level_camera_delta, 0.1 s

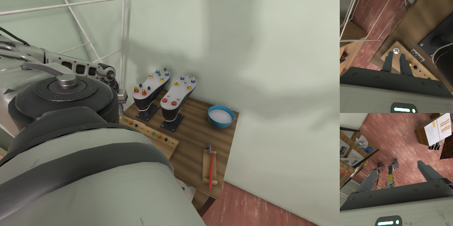R 431 268 -131, 0 100 0, 53 0 -85, 110. L -246 465 486, 0 100 0, 100 0 2, 20. Base. Head 58 44. Camera 530, 0 70 72, 100 0 0

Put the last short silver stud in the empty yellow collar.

R500500500 L500506500500500500500 B500500500
